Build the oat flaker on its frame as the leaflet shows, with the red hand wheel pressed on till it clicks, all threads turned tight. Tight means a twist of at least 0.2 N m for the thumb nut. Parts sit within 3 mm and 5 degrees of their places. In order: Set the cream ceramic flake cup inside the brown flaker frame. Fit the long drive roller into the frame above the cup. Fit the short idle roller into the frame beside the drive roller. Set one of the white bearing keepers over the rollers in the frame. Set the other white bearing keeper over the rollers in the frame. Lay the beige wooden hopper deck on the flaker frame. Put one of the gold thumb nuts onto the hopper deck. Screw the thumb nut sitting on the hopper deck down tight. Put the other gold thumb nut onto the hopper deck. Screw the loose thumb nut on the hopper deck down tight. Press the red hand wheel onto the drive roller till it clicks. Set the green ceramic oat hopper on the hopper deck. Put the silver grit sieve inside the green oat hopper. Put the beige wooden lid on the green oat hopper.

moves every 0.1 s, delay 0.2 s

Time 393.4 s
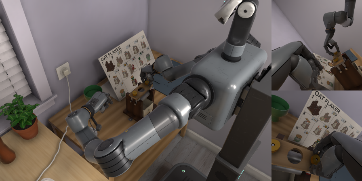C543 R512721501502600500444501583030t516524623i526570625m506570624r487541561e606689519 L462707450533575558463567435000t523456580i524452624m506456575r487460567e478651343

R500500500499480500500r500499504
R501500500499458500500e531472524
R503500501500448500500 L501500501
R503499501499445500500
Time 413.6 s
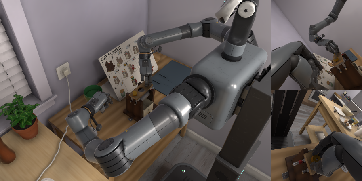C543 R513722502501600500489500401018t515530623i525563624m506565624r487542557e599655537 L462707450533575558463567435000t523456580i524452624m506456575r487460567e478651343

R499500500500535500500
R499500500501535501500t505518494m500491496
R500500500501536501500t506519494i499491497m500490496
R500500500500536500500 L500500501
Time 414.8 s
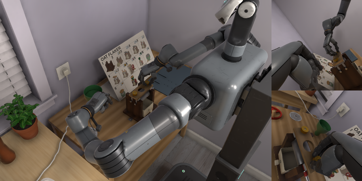C543 R512722499501600499401501512009t521536622i524557622m506567625r486543556e619670533 L462707449533574558463567435000t523456580i524452624m506456575r487460567e478651343

Ri500497499m500486495
Rt497510497i500499500m500488496
Rt496506498i500502500m500490496
Rt498503499i500501501m500494498
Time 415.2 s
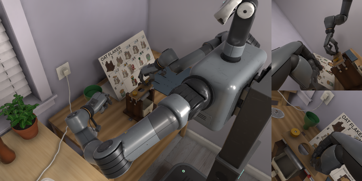C543 R512721499500600499405500532005t522539621i524554622m506566625r486543556e618672531 L462707449533574558464567435000t523456580i524452624m506456575r487460567e478651343

Rt500501500i500499500m500498500
Rt500499500i500499500m500500499
Ri500500499m500501499
Rt498498499i500501499m500501499
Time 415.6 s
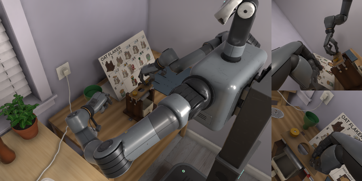C543 R512721499500600499406500533008t524537622i524556623m506568626r486543556e618672531 L462707449533574558463567435000t523456580i524452624m506456575r487460567e478651343

R502502507t498497500i500502500m500502500
Rt496490501i501509501m500505500r500499503 L501499501
Rt494487501i501513501m500504499r500498506
Rt492486501i501513501m500501499r500498507
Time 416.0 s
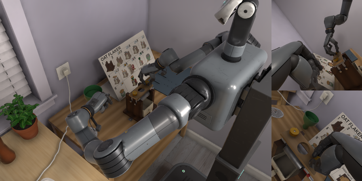C543 R512721500500600499406500533016t523533622i525560623m506571626r487542557e618672531 L462707449533574558463567435000t523456580i524452624m506456575r487460567e478651343

Rt494491501i501508501m500498499r500499506
Rt498498501i500501501r500500504
Rt501502501r500500503
R500500499500492499500t501503500
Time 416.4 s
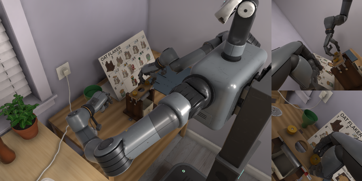C543 R513722501501600500406501534036t516520623i526573624m506571624r487540565e618672531 L462707450533575558463567435000t523456580i524452624m506456575r487460567e478651343

R500500500500475499500
R501500501500467500500
R501499501500480501500
hold
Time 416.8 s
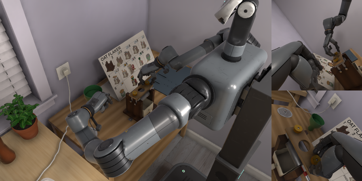C543 R512722501502600500400502505031t517523623i526571625m506571624r487540567e620666534 L462707450533575558463567435000t523456580i524452624m506456575r487460567e478651343

R500500499499499500500
R500500500t500504500i500496500m500496500
R500500501500500500500t500509500i499490500m500490500
Rt500503500i500498500m500499500
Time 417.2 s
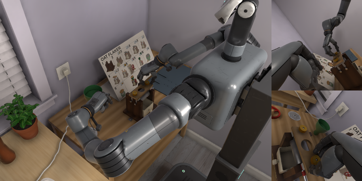C543 R512722501501600500400501499030t517524623i526570625m506570624r487540567e620664535 L462707449533575558463567435000t523456580i524452624m506456575r487460567e478651343

Rt502518495i499492497m500493497r500500498
Rt504535484i499484493m500485492r500500497
R500500500t507548471i498475489m500477488
R500499501500501500500t507546473r500500497
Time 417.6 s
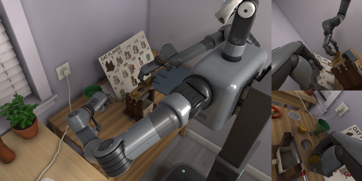C543 R513722501501600500400501499018t517530623i525564624m506565623r487540565e620664535 L462707450533575558463567435000t523456580i524452624m506456575r487460567e478651343

R499499501500504500500t507546473i498475490m500476488r500500497
R499499501500506500500t507545473r500500497
R499499501501506500500r500500497
R499500502501507500500
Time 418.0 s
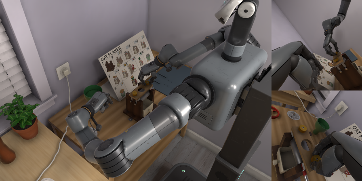C543 R513722501501600499400501504016t516531623i525563624m506566623r487540561e621666534 L462707449533575558463567435000t523456580i524452624m506456575r487460567e478651343

R499500502500507500500t509546472r500501497
R499499502500507500500
R499500502500507500500
R499500502500507500500i498478490m500475487r500501499
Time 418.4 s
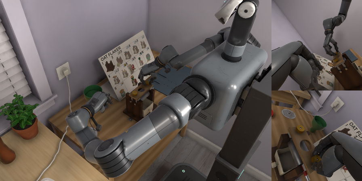C543 R513722500501600500401501513016t514531622i525562624m506566624r487541558e620668533 L462707449533575558463567435000t523456580i524452624m506456575r487460567e478651343

R500499503500507500500 L500500501
R500500503501507500500e497502499
R499500503501507500500
R500499503500507500500
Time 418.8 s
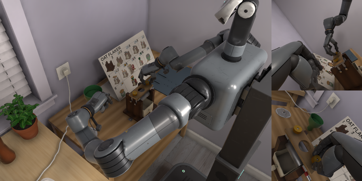C543 R513722500501600500403501522016t512531622i525562624m506566624r487542557e619670532 L462707449533575558463567435000t523456580i524452624m506456575r487460567e478651343

R500499503500508500500t514546472r500501499
R500500503501508500500
R500500503501507500500
R500499503500507500500
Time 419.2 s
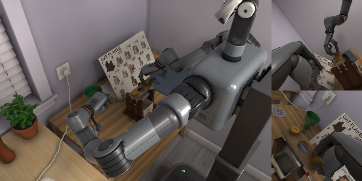C543 R512722500501600500405501532016t511532622i525562623m506566624r486543556e618672531 L462707449533575558463567435000t523456580i524452624m506456575r487460567e478651343

R500499503500508500500
R500500503500508500500t516546472m500474487
R500500503500508500500
R500499503501507499500
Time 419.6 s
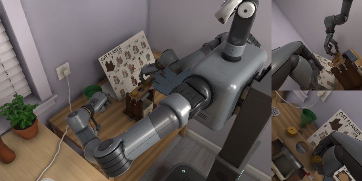C543 R512722500501600500409501541016t511532622i525562623m506566624r486543556e617674530 L462707450533575558463567435000t523456580i524452624m506456575r487460567e478651343

Rt517546471m500475487
R500500502500502500500
hold
L500500500
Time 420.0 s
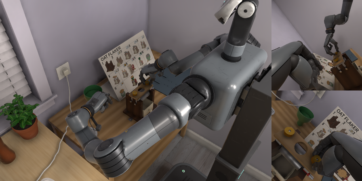C543 R512722500501600500411501545016t513531622i525562624m506565624r486543556e616675530 L462707450533575558463567435000t523456580i524452624m506456575r487460567e478651343

Rt510531487i499486495m500484493
Rt501506499i500497499m500497499
Rt499499500i500501500m500501500
Rt499499500i500501500m500501500
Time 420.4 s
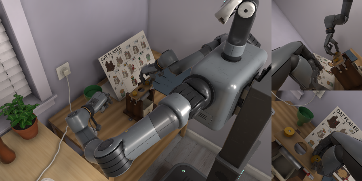C543 R512722500501600500411501545018t514530623i525563624m506566624r486543556e616675530 L462707449533575558463567435000t523456580i524452624m506456575r487460567e478651343

Rt500499499i500502500m500502500
Rt500499499i500502500m500502500
Rt502492500i501507500m500507500r500499503
Rt503492500i501509500m500505500r500498506
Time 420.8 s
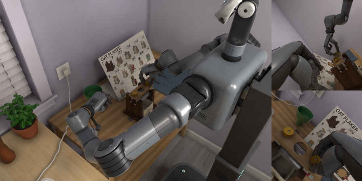C543 R512722501501600500411501546023t513527622i525566624m506568624r486543556e616676530 L462707450533575558463567435000t523456580i524452624m506456575r487460567e478651343

Rt503495501i501506501m500502501r500498507
Rt502499501i500501501r500498506
Ri500498500r500499505
Rt501501500i500498500
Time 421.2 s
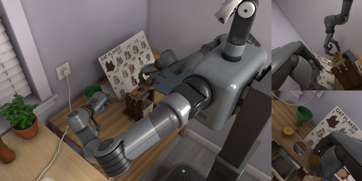C543 R512722501501600500411501546036t516521623i526573625m506572625r487541563e616676530 L462707450533575558463567435000t523456580i524452624m506456575r487460567e478651343

hold
hold
R500488500 L499493496498500501500
R498477499501499500500t500497500i500503500m500503500 L496484491496500502500
R489476494503496499500t500496500i500504500m500504500 L494476486495500503500
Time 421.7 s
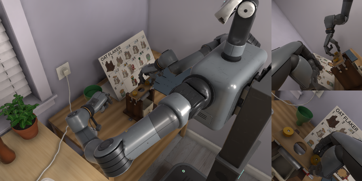C543 R512721501502600500411502546034t517522623i526572625m506572625r487540566e616675530 L462707449533575558463566435000t523456580i524452624m506456575r487460567e478649343

R479481486506494498500i500504500e465494503 L493470484494500504500
R470489475507493497500 L492470484493500504500
R465496466507494497500 L491472485493500503500
R465500461506494498500 L493479488495500502500
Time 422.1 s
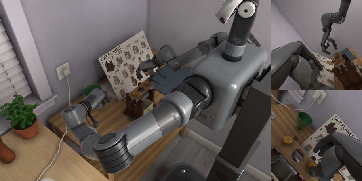C543 R506712497503600506409500541041t517518623i526575625m506575625r487540566e602673531 L459696443528581551460559429000t523456580i524452624m506456575r487460567e480634340

R466501460505495499500e449502480 L497486492497500502500
R468505460504495499500e452500477 L499493497
R469511461504495499500e457501474 L500497500
R470519464504496499500e463503472
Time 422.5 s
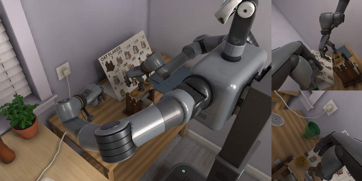C543 R491712481506599515406500533041t517518623i526576625m506576625r487540566e579674522 L457688438525585546458552426000t523456580i524452624m506456575r487460567e482624339

R472527466503496499500e469504470
R475534469503496499500e475506470
R479538473503497500500e480507470
R483539478502498500500e485508472
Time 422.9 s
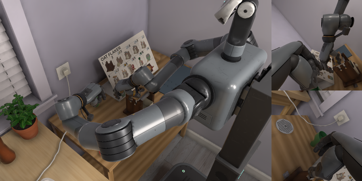C543 R478722465507597521404502527042t517518623i526576625m506576625r487540566e565676509 L456688439525585546458552426000t523456580i524452624m506456575r487460567e482624339

R485537482501498500500e489508474 L500500499
R489530487501498500500e493507480
R493522491e496505486 L500500500
R497512496
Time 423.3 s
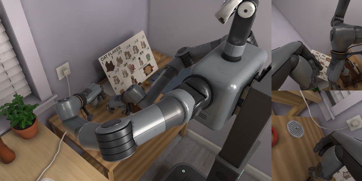C543 R471737456508596525403502523042t517518623i526576625m506576625r487540566e559679497 L457688438525585546458552426000t523456580i524452624m506456575r487460567e482624339

hold
hold
hold
hold
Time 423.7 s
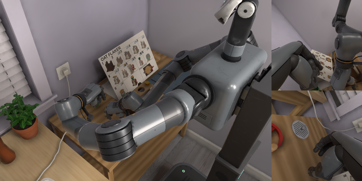C543 R469742454507596526403501523042t517518623i526576625m506576625r487540566e558680495 L457688438525585546458552426000t523456580i524452624m506456575r487460567e482624339

B500500509
B500500526
R500500499500499500500 B500500545
R500500497 L500500497 B500500559
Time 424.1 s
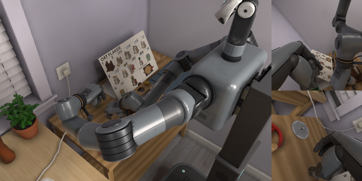C543 R469742453507596525402501521042t517518623i526576625m506576625r487540566e556680495 L456688437525585546459552425000t523456580i524452624m506456575r487460567e484624336

L500500496 B500500565
B500500566
L501499500 B500500559
B500500548
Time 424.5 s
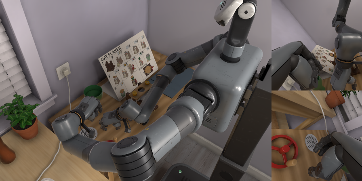C543 R463742431502596526400501503042t517518623i526576625m506576625r487540566e541680487 L454688413516585550473552419000t523456580i524452624m506456575r487460567e500624319

B500500532
L500500502 B500500514
R500500502 L499500503
hold
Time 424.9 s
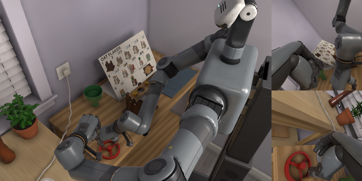C543 R462742414499596527400501490042t517518623i526576625m506576625r487540566e534680482 L456688395510585552484552416000t523456580i524452624m506456575r487460567e511624310

hold
L501500500
hold
hold
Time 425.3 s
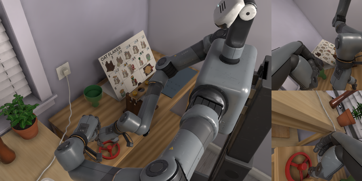C543 R462742415499596526400501490042t517518623i526576625m506576625r487540566e534680482 L455688396510585551483552416000t523456580i524452624m506456575r487460567e510624310

hold
hold
R500509502
R501518504
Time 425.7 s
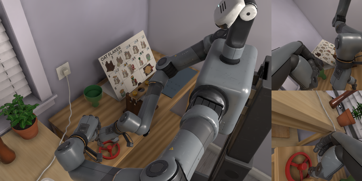C543 R462742415499596526400501490042t517518623i526576625m506576625r487540566e534680482 L455688396510585551483552416000t523456580i524452624m506456575r487460567e510624310

R501523505500499501500
R500525506
R500525507
R500523506
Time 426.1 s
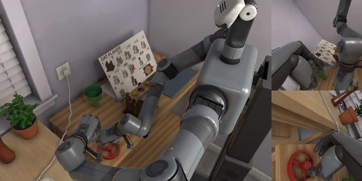C543 R463750417498596526401501490042t517518623i526576625m506576625r487540566e536683482 L455688396510585551484552416000t523456580i524452624m506456575r487460567e510624310

R500519505
R500515504
R500512504e500501499
R500508503
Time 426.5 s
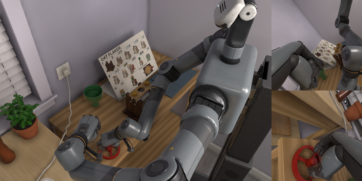C543 R462759419498596526401501490042t517518623i526576625m506576625r487540566e538685481 L455688396510585551484552416000t523456580i524452624m506456575r487460567e510624310

R500504502
L500500501
hold
Rt500503501i500497500m500496500
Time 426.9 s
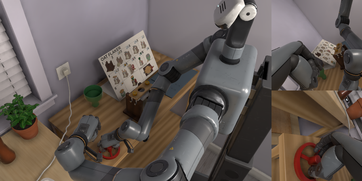C543 R462762420498596526401500490042t517518623i526576625m506576625r487540566e538685480 L455688396510585551484552416000t523456580i524452624m506456575r487460567e510624310

Rt500509501i499491500m500491500
Rt500513500i499488500m500487500
Rt500513500i499487500m500487500
Rt500505499i500497500m500497499
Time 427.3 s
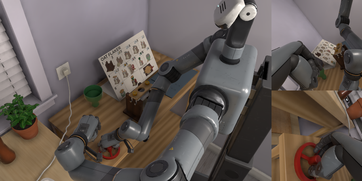C543 R462762420498596526401500490030t517523624i526570625m506570625r487540566e538685480 L455688396510585551484552416000t523456580i524452624m506456575r487460567e510625310

Rt502516494i500494497m500493495r500500498
Rt504530486i499488494m500487492r500500497
Rt505536482i499483493m500482491
Ri499482493r500500497
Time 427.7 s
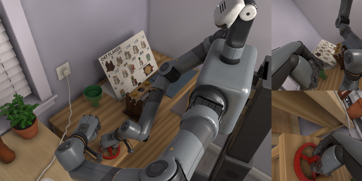C543 R462762420498596526401500490016t517531623i525564624m506564624r487540565e538685480 L455688396510585551484552416000t523456580i524452624m506456575r487460567e510625310

Ri498480493m500480491r500500497
Rt503528488i499484495m500483493
Rt503527489r500500497
Rt503527488
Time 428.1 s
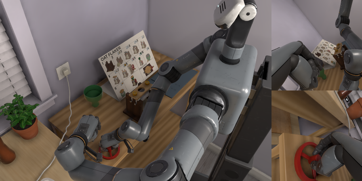C543 R462762420498596526401500490014t517533622i525564624m506564624r487540561e538685480 L455688396510585551484552416000t523456580i524452624m506456575r487460567e510625310

Rr500501497
hold
R500499500
Rm500484493r500501499
hold
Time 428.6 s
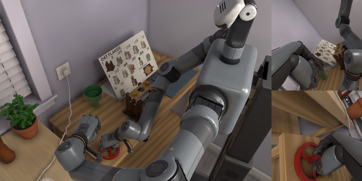C543 R462762420498596526401500490014t517533623i525563624m506564624r487541558e538685480 L455688396510585551484552416000t523456580i524452624m506456575r487460567e510625310

R500499500
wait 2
R500488500
R500477501
R499470505499500501500
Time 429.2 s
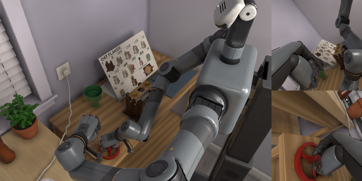C543 R462760420498596526401500490014t517533623i525563624m506564624r487542557e538685481 L455688396510585551484552416000t523456580i524452624m506456575r487460567e510625310

R498467509498500502500t503530487i499483494m500483492r500501499 L501499500
R496462518497500503500t503534483i498481492m500481490e498487529
R494458526495500504500t504538480i498479491m500479489e501485537
R492456531494500505500t505539478i498478490m500478488e505485539
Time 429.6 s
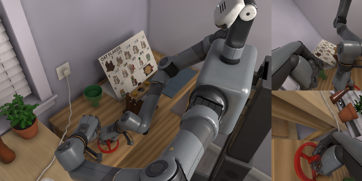C543 R461746424495597523401497490014t517533622i525563624m506564624r486543556e537681491 L455688396510585551484552416000t523456580i524452624m506456575r487460567e510624310

R492457532494500504500t506539479i498479491e508486537 L500500501
R492456531494500504500e509485534
R492456530494500505500e511485532 L500500499
R493456531494500506500e513485531
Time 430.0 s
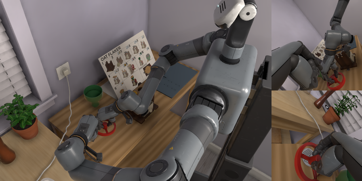C543 R457727438488598514401490490014t515533622i525562624m506564624r486543556e540675507 L455688396510585551484552416000t523456580i524452624m506456575r487460567e510624310

R495458533493500505500e517485531
R498460536492500506500e522486532
R502462539491501507500e529488533
R507466543491501508500e536489533
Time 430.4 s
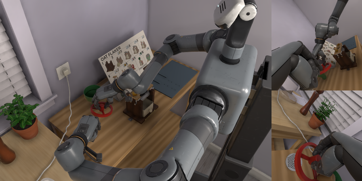C543 R455709451479598503402480492014t515533622i525562624m506564624r486543556e548668521 L455688396510585551484552416000t523456580i524452624m506456575r487460567e510624310

R511470544490500508500
R516475547489500509500 L501500501
R519480547488500510500 L501500500
R523485547487500510500
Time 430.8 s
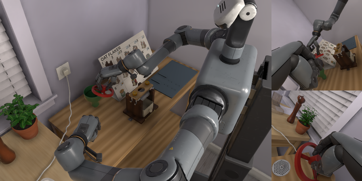C543 R459695470467594489406467497014t515533622i525562624m506564624r486543556e567664535 L455688396510585551484552416000t523456580i524452624m506456575r487460567e510624310

R526490548487500510500
R529496547487500510500t508539478
R531500545487500511500
R533503542487500511500
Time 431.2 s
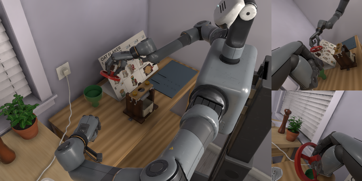C543 R469690491453584471412452505014t515533622i525563624m506564624r486543556e595662541 L455688396510585551484552416000t523456580i524452624m506456575r487460567e510624310

R535507542487500510500
R537512540487500510500
R538516537487500511500
R539521533487501511500
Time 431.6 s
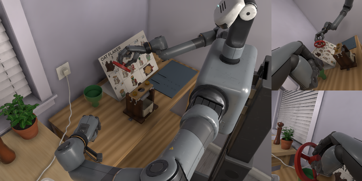C543 R484692508441568456421441515014t516533622i525563624m506564624r486543556e619667534 L455688396510585551484552416000t523456580i524452624m506456575r487460567e510624310

R540526529487501510500
R540531522488501510500e524518474
R540535516489500509500e519518475
R539539509490500508500e514516478
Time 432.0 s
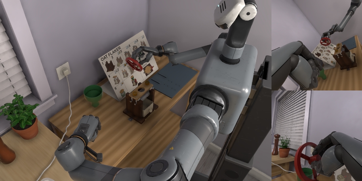C543 R502702520431549446431433527014t516533622i525563624m506564624r486543556e633674523 L455688396510585551484552416000t523456580i524452624m506456575r487460567e510624310

R537540504490500507500
R536542500491500507500
R536543498491500506500
R535543497492500506500
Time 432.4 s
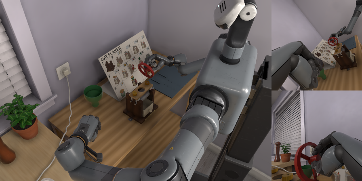C543 R519717522427533441439430536014t516533622i525563624m506564624r486543556e638680515 L455688396510585551484552416000t523456580i524452624m506456575r487460567e510624310

R531540497492500506500
R520533492494500504500
R506525487496500503500
R495516485
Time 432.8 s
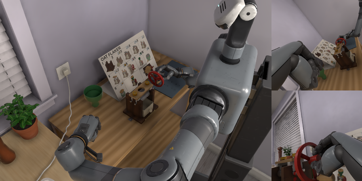C543 R532733521424520438445429544014t516533622i525563624m506564624r486543556e637686509 L455688396510585551484552416000t523456580i524452624m506456575r487460567e510624310

R490509486
R493504491
hold
hold
